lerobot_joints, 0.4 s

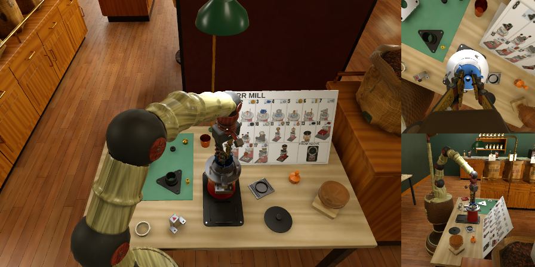R joints 62 8 23 92 0 56 -64, 293 -493 237, 0 -1 -100, 4 -100 1, 20. Torso joints 144. Base. Camera -230 -119 1084, 59 -31 -75, -47 -88 -1
{"j1.pos": 62.0, "j2.pos": 8.1, "j3.pos": 23.1, "j4.pos": 91.7, "j5.pos": 0.0, "j6.pos": 56.4, "j7.pos": -64.3, "grip.pos": 15, "t1.pos": 144.1, "forward.pos": 0.0, "left.pos": 0.0, "turn_left.pos": 0.0}

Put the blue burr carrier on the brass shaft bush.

{"j1.pos": 62.0, "j2.pos": 8.0, "j3.pos": 23.2, "j4.pos": 92.0, "j5.pos": -0.1, "j6.pos": 56.0, "j7.pos": -64.2, "grip.pos": 7, "t1.pos": 144.2, "forward.pos": 0.0, "left.pos": 0.0, "turn_left.pos": 0.0}
